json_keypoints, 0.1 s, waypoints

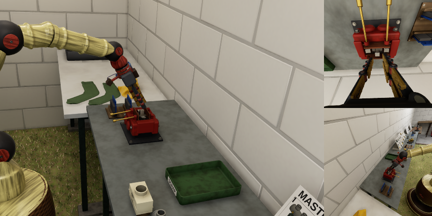R 546 -336 156, 30 -37 -88, 78 63 0, 30. Base. Camera -655 -839 757, 86 29 -43, 35 -93 7
{"arm": {"points": [510.2, -291.9, 262.0, 526.9, -351.8, 156.3, 566.0, -320.0, 156.5]}, "base": [0.0, 0.0, 0.000]}

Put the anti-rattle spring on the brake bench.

{"arm": {"points": [510.4, -292.6, 250.9, 527.0, -352.8, 145.3, 566.1, -320.9, 145.4]}, "base": [-0.4, 0.5, 0.000]}
